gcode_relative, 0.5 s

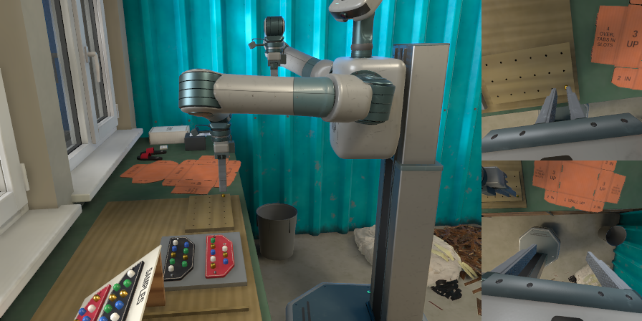R 324 -263 335, 0 0 -100, 0 -100 0, 128. L 497 25 67, -1 1 -100, 17 -98 -1, 24. Base. Camera 300 1240 537, 10 -95 -29, -99 -10 -3

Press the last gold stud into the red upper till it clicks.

T1 G91 G1 X0.0 Y0.3 Z0.1
T2 G91 G1 X1.1 Y-5.0 Z-22.7
